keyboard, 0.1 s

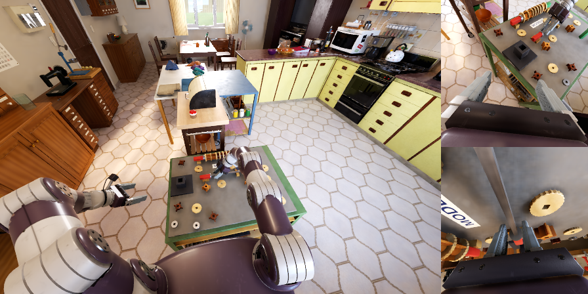R -30 835 574, -56 82 -11, 19 0 -98, 32. L -407 670 358, 44 70 56, 78 0 -62, 94. Base. Camera 878, 0 71 71, 100 0 0

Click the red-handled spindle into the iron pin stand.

R> a1 f2
